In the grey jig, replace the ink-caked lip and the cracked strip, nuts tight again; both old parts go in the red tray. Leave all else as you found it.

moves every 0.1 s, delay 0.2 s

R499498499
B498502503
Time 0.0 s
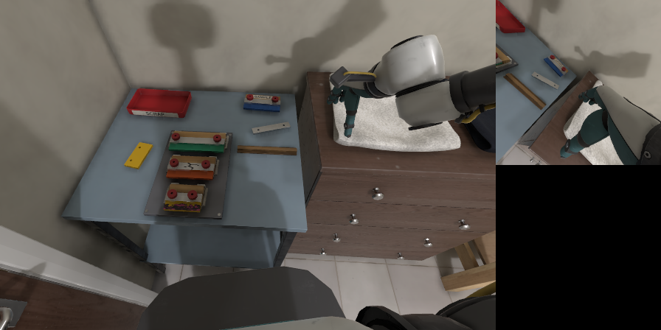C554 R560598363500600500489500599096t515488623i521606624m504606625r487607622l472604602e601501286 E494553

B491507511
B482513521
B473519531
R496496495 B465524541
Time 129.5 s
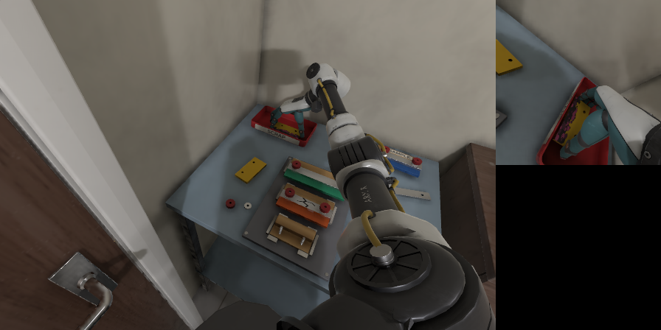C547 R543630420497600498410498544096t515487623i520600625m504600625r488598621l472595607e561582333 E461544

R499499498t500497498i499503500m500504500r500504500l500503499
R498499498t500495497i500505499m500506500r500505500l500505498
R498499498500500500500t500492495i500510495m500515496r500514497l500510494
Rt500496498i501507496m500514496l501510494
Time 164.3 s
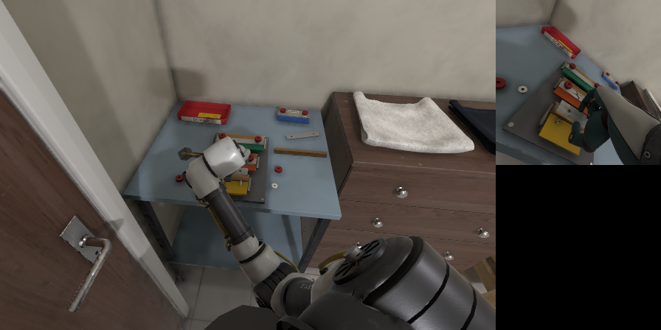C545 R492631376501599510511490599012t517528607i518564608m506545562r490543556l478541551e523628288 E461544

R500506495
R499503497500500501500
R499500498
hold
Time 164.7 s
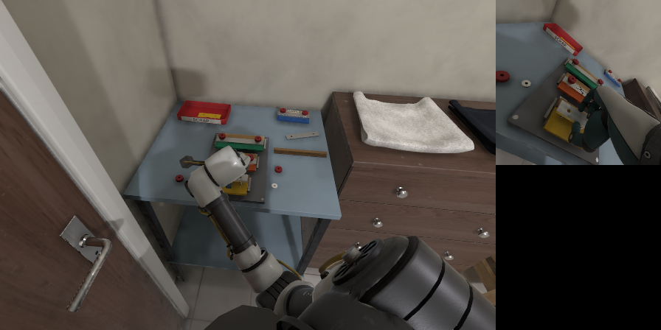C545 R492636374500599510511490599012t517528607i518564608m506545562r490543556l478541551e524630284 E461544

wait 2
R500499499
hold
R500501499
R500503499500499500500
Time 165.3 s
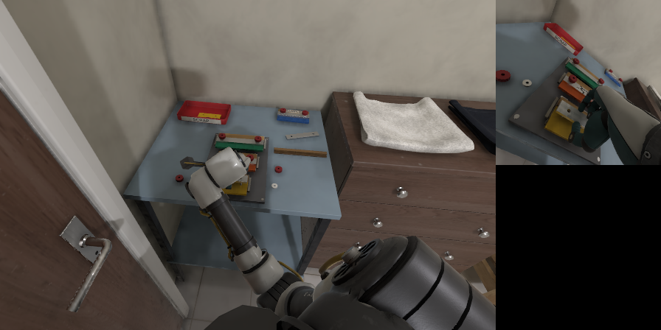C545 R492637374499599510511490599012t517528607i518564608m506545562r490543556l478541551e525630284 E461544

R500504499
R500504499
R499505499
R499505499
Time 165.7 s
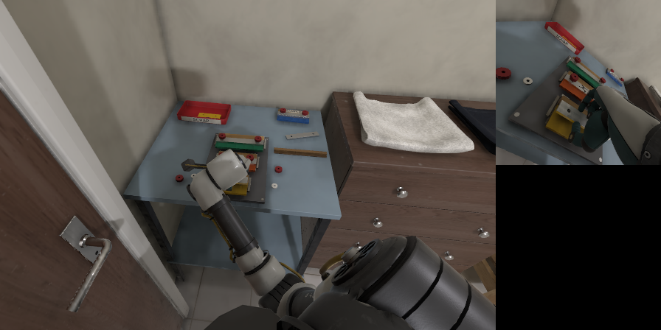C545 R492639374499600510511490599012t517528607i518564608m506545562r490543556l478541551e526630283 E461544

R499505499
R500504499
R500503499
R500502499
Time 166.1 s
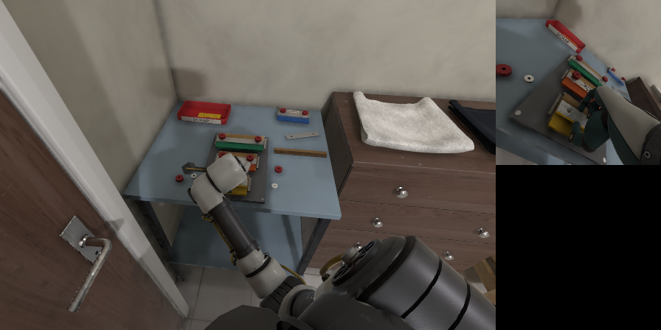C545 R492641374499600510511490599012t517528607i518564608m506545562r490543556l478541551e526630282 E461544

hold
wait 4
Rt500504498i501495498
Rt500499500i500499500
Rt500498500i500502500
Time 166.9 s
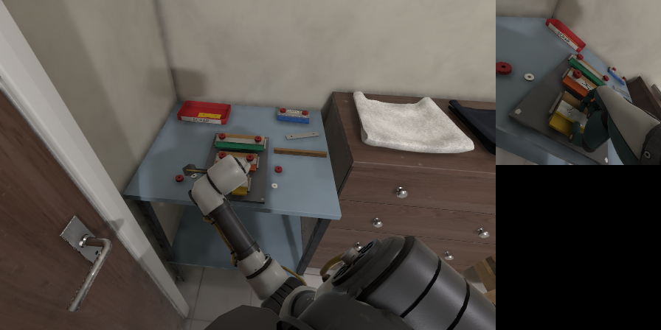C545 R492642374499599510511490599012t517527607i518564608m506545562r490543556l478541551e527630282 E461544

Rt499496500i499504500
Rt499491500i499512500m500499503r500499502l500499502
Rt499493500i498512500m500499506r500497503l500499504
Rt500497499i499510499r500499505l500499503
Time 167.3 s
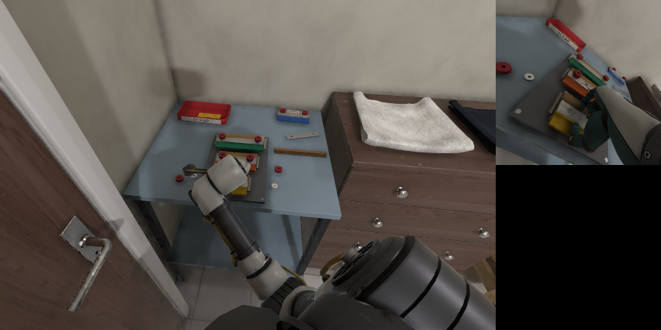C545 R492643374499600510511490599017t517524607i517567608m506545563r490543556l478541551e527630282 E461544

Rt500500499i500503499m500500506r500499503l501499505
Ri500498500m500500505r500500502
Rm500499505r500500502l501499504
Rr500500502l500500502
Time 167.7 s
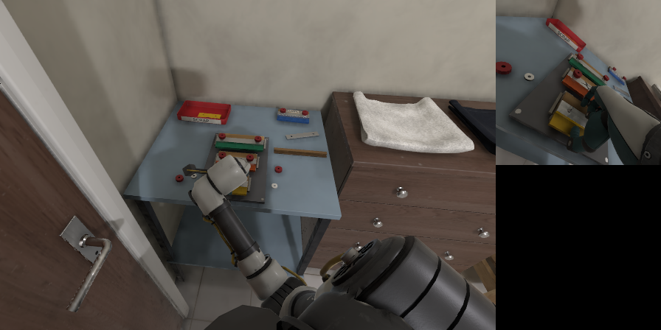C545 R492643374499600510511490599027t517519606i516578607m506544570r490541561l478540557e527630282 E461544

Ri500499500r500500502
Rr500500502
Rr500500502
Rr500500502
R499496499
R500493499
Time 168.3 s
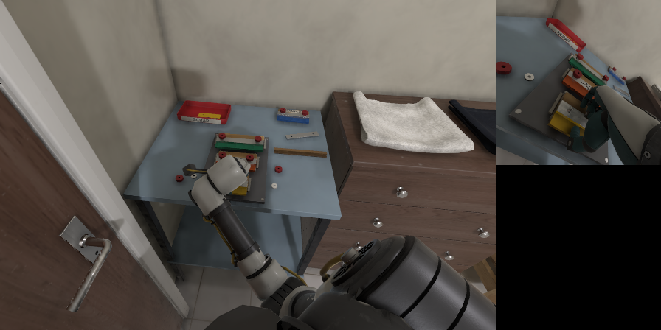C545 R492643374499600510511490599025t516519606i516575608m506543574r490541565l478539559e527630282 E461544

R500487499
R500481499
R499480499
R499483499
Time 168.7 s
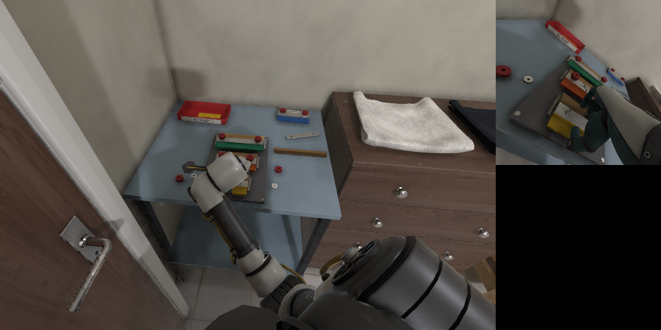C545 R492639374499599510511490599025t516519606i516575608m506543574r490541566l478539559e526630283 E461544

R500489498
hold
hold
hold
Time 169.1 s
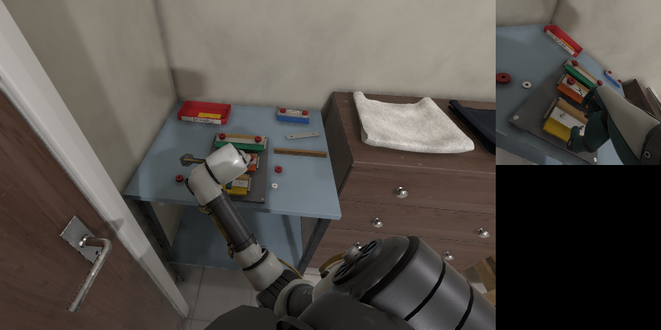C545 R492634373499600510511490599025t516519606i516575608m506543574r490541566l478539559e524629285 E461544

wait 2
R494497502
R487495504499500500500t500504500i500496500
R475494509498500500500t500502500i500497499
R464494513497500500500t500503500i500497500
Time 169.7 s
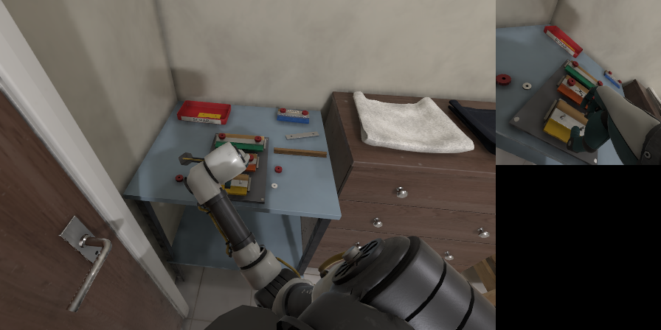C545 R490633374499600510511490599025t516519606i516575608m506543574r490541566l478539559e523629286 E461544

R455495517496500500500i500498499
R451498519496500500500i500499500
R453504518497500499500i500497500
R461509515497500499500t500499500i500500501
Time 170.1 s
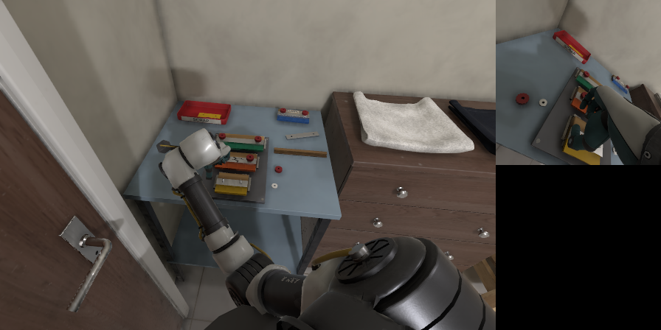C545 R475632381499600504511496599019t516523606i517571607m506543574r490541566l478539559e509623291 E461544

R474515509t501500500
R485518504499500501500
R494516500t500501500
R499510500
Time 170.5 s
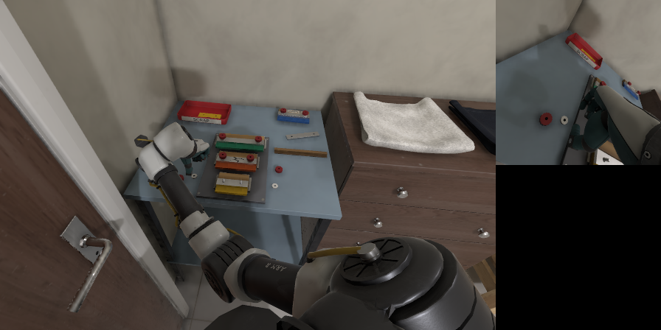C545 R460637386501600500511500599019t517523606i517570608m506543574r490541566l478539559e497615297 E461544

R500505499
hold
hold
hold
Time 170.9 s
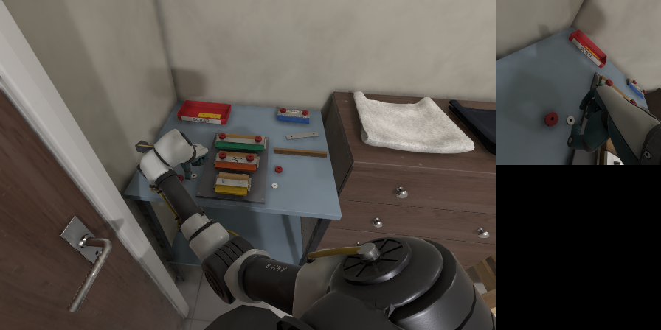C545 R459642387500600500511500599019t517523606i517570608m506543574r490541566l478539559e497615297 E461544

hold
R500501499
R500505499
R501511499
R501514499
R500513499
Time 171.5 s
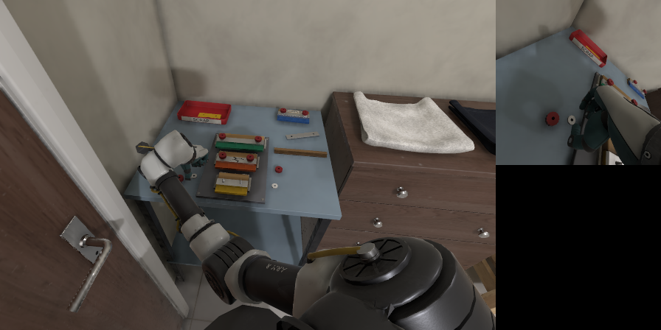C545 R459643387500600500511500599018t517523606i517570608m506543574r490541566l478539559e498616297 E461544

R500509499
R500506498
R500503499
hold
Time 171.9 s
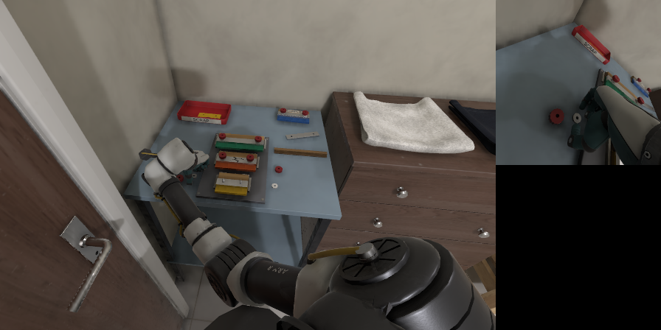C545 R459649387500600500511500599018t517523606i517570608m506543574r490541566l478539559e499617296 E461544

hold
Rt501505500i501495500
hold
Ri500495500
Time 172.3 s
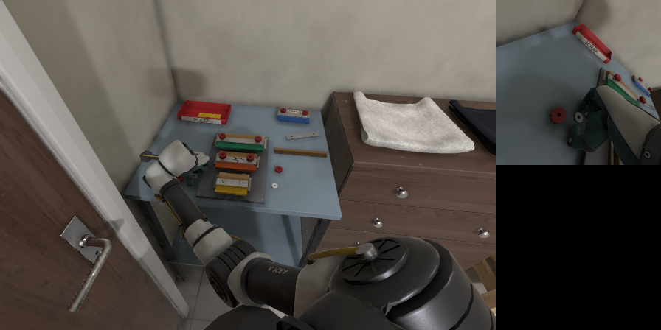C545 R459650387500600500511500599018t517524606i517570608m506543574r490541566l478539559e499617296 E461544

Rt500502500i500495500
Ri501495500
Rt500502500i501495500
Rt500503500i501495500
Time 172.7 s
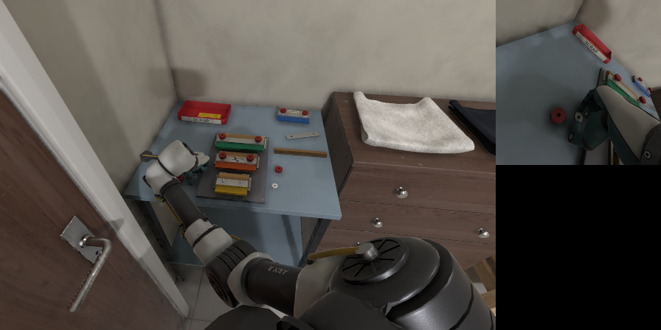C545 R459650387500600500511500599010t518529606i518563608m506543574r490541566l478539559e499617296 E461544

Rt500504500i500495500
Rt500501499i500498498
Rt500503498i500496497m500500498r500500498l501500499
Rt501505497i501494496m500500497r500500497l501500497
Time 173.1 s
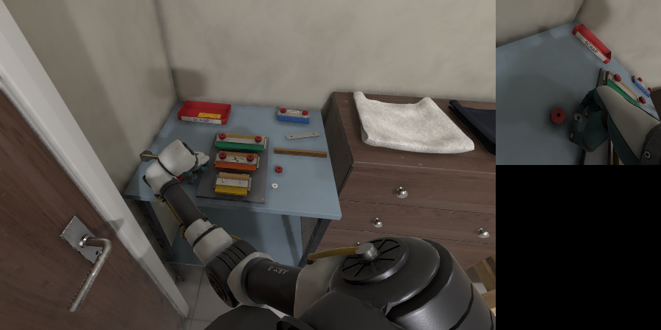C545 R459650387500600500511500599007t517530607i518560609m506543574r490541566l478539559e499617296 E461544

Ri501494497m500500497
Rm500500497r500500497l501500497
Rm500500497r500500497
Rt499504498m500500497l500500498
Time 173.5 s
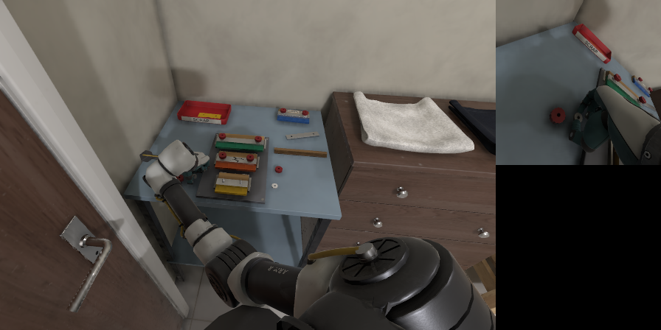C545 R459650387500600500511500599006t518531607i518561608m506543571r490541563l479539557e499617296 E461544

Rm500500497r500500497l500500498
R500497498
R500495498m500500497r500501497l500501498
R500490499
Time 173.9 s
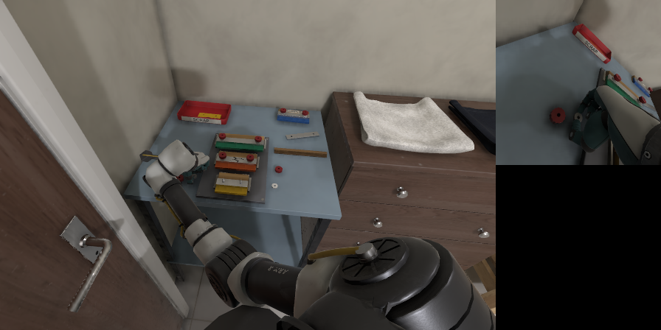C545 R459650387500600500511500599006t518531607i518561608m506543567r490540559l479539554e499617296 E461544

R499483499
R500476499m500501498r499501499l500501499
R502471497
R510471494
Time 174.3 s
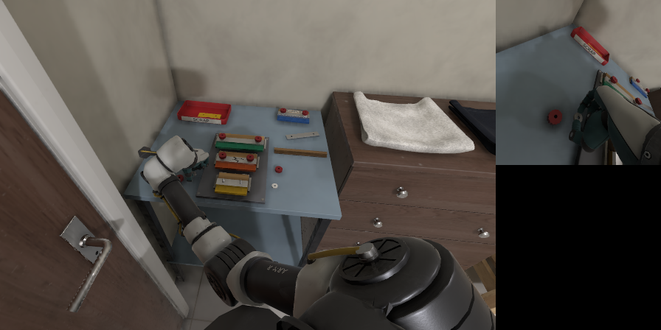C545 R459646387500600500511500599006t518531607i518561608m506543564r490541557l479540552e498616296 E461544

R519475490
R531483484
R541490479
R544496478
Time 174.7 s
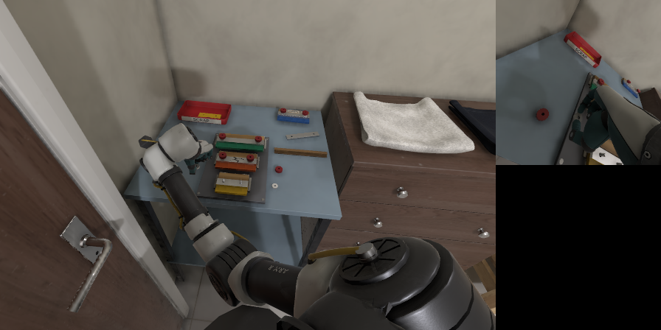C545 R465635384499600500510500599007t518531607i518561608m506544563r490542557l478541552e499617296 E461544

R541500480
R529501485
R518501490
R508500495
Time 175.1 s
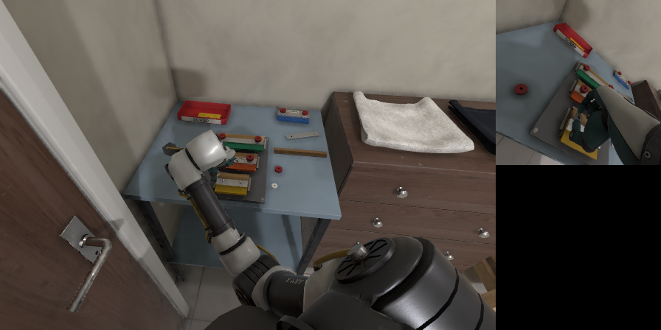C545 R483634376500600500511500599007t518531607i518561608m506544563r490542557l478541552e512625291 E461544

hold
hold
hold
hold
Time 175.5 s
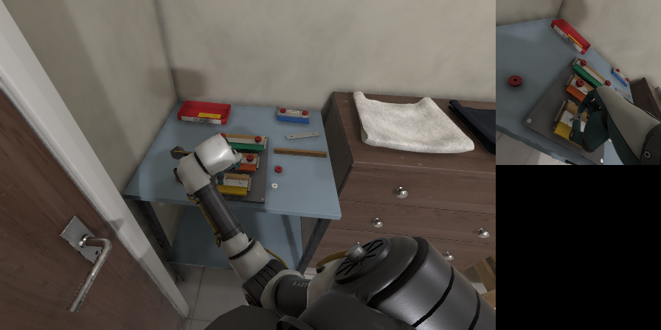C545 R486635374500600500511500599007t518531607i518561608m506544563r490542557l478541552e517627290 E461544

R499499498
R499501498
R499503499
R499504499501499500500
R499505499
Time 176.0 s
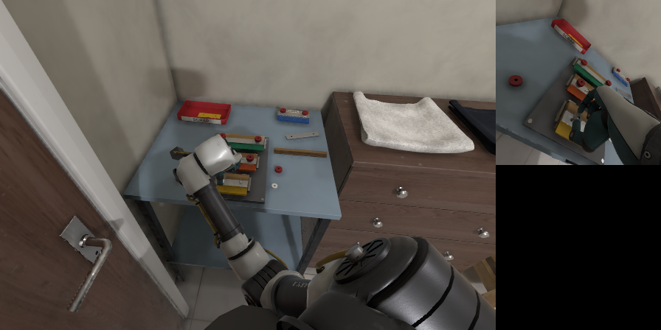C545 R486635374500600500511500599007t518531607i518561608m506544563r490542557l478541552e517627289 E461544

R499506499
R500507498t498504497m500501500r500501499l500501499
R500507498t499503498i501495497
R499505499t500501499i500498499m500499500l500499500
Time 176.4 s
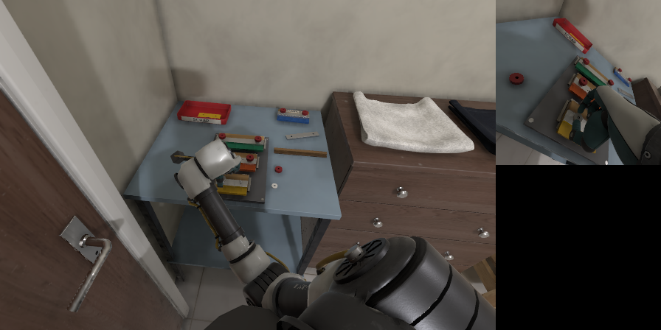C545 R485638374500600500510500600007t518531607i518561608m506544563r490542557l478541551e518627288 E461544

R499502499t501499500i500501500m500499500r500499501l500499501
R500500499t501496500i500503500
R500499499t500494501i499505500
Rt499493501i499509500m500499505r500499504l501500501
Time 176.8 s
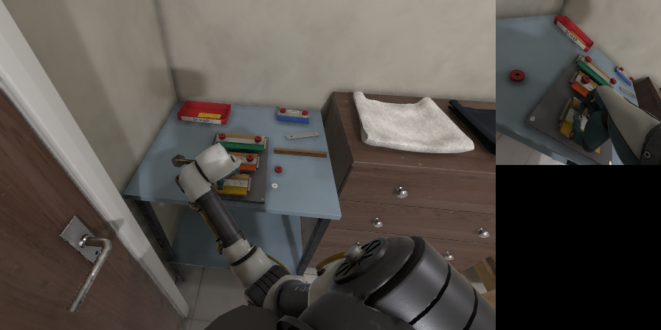C545 R485641374500600500510500600007t518530607i518561608m506544563r490542556l478541551e518628287 E461544

Rt499496499i499507499m500499507l501497503
Rm500500508l501498505
Rm500500506r500499505l500500504
Rl501500503
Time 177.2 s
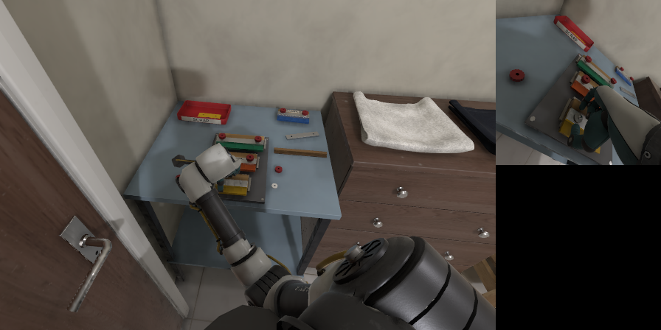C545 R485641374500600500510500600018t517523607i517570608m506543569r490541560l478539554e518628287 E461544

R500495499m500500502r500500504
R500492499r500500502l500500502
R502486499l500500502
R507481499
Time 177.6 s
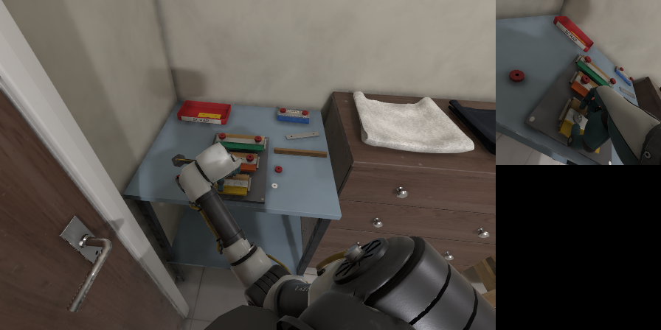C545 R486640374500600501510499600019t517523606i517571608m506543574r490540565l479539558e518628287 E461544

R518480500
R531483501
R543488501
R550492502
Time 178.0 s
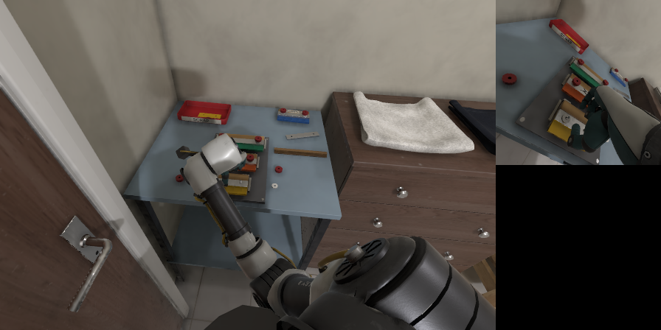C545 R491633375500600501510499600019t517523606i517571608m506543574r490540566l479539560e521627290 E461544

R550496502
R547499502
R542503502
R538508501
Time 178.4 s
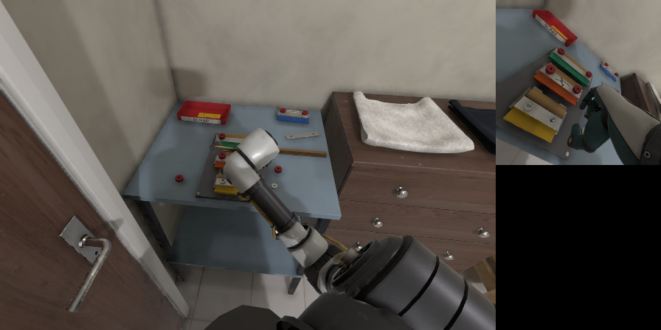C545 R511631376500600501510499600019t517523606i517571608m506543574r490540566l479539560e549624297 E461544

R530513501
R518516500
R508516500
R502513500
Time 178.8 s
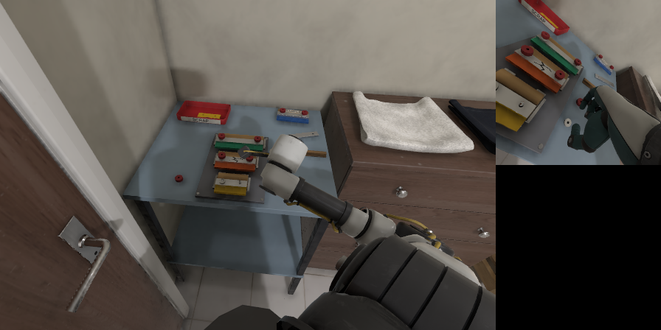C545 R526636377500600500510500600019t517523606i517571608m506543574r490540566l479539560e583606301 E461544

R499508500
hold
hold
hold
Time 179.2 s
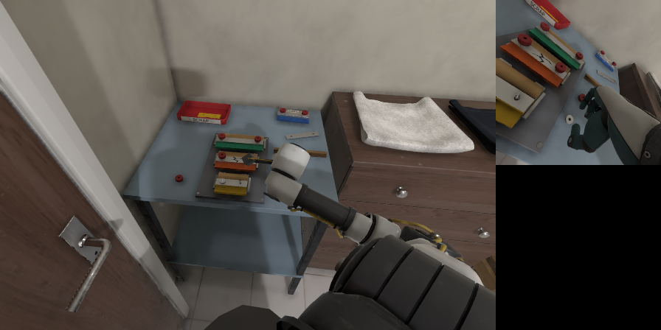C545 R528642377500600500510500600019t517523606i517571608m506543574r490540566l479539560e586606298 E461544

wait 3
R499499500
hold
R499499500
hold
hold
R498502500
R498506500
R498511500
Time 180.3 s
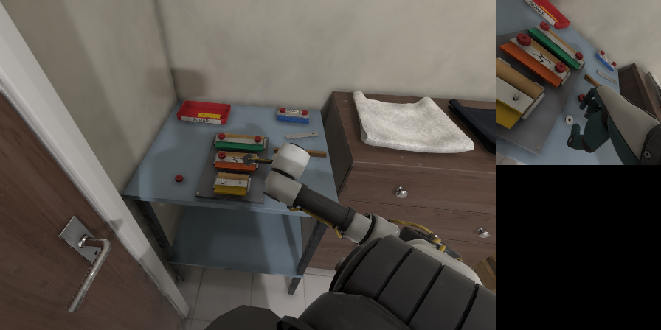C545 R528642377500600501510499600019t517523606i517571608m506543574r490540566l479539560e585606298 E461544

R498515499
R497514499
R498511499
R499506500
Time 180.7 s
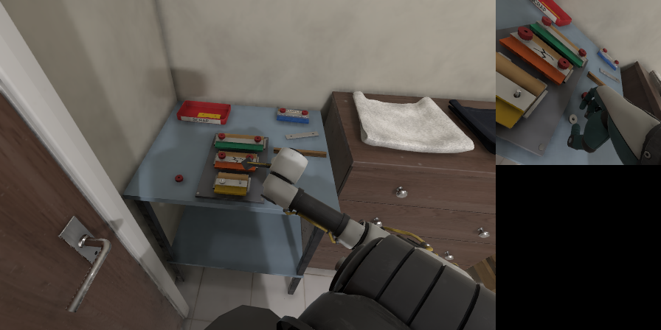C545 R528647377500600500510500600019t517523606i517571608m506543574r490540566l479539560e581611295 E461544

R499503500
hold
hold
Rt501505500i501495500
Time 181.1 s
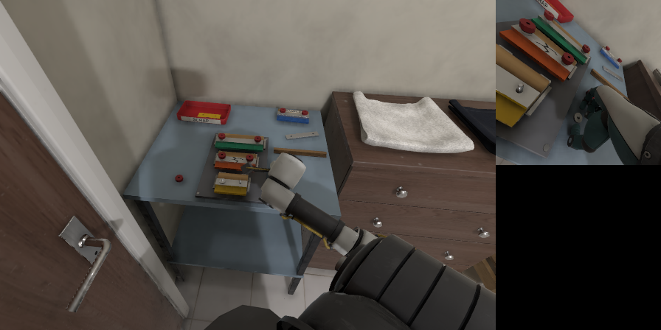C545 R527650377500600501510500600019t517523606i517571608m506543574r490540566l479539560e579614293 E461544

hold
Rt500504500i500495500
Ri500495500
Rt500501500i501495500
